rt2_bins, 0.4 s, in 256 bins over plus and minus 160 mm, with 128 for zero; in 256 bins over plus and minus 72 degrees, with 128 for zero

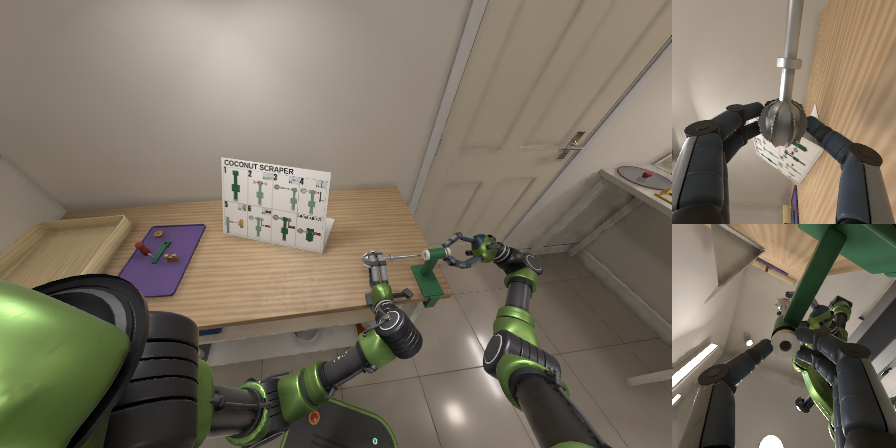R 614 -200 987, -39 92 0, -80 -33 -51, 22, tips 0 -20 146, 12 20 147, -12 19 146. L 514 23 983, 93 37 3, 2 2 -100, 43, tips 0 30 145, 12 -30 146, -12 -29 146. Base. Head 16 46. Camera 112 21 1550, 67 19 -72, 28 -96 0

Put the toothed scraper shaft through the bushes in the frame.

0 126 134 128 128 128 128 239 128 128 128 128 128 128 128 128 128 128 128 128 128 128 128 198 128 128 128 128 128 128 128 128 128 128 128 128 128 128
